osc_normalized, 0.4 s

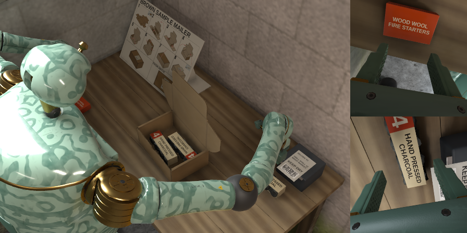R 597 -289 100, 0 0 -100, 100 -4 0, 68. L 304 481 101, -1 0 -100, 1 -100 0, 57. Base. Camera -156 -729 1283, 42 52 -74, 75 -66 -4

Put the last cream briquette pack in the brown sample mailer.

[0.002, 0.094, -0.296, 0.001, -0.001, 0.020, -0.23, 0.001, 0.005, -0.001, 0.000, 0.000, 0.000, -0.03, 0.000, 0.000, 0.000]
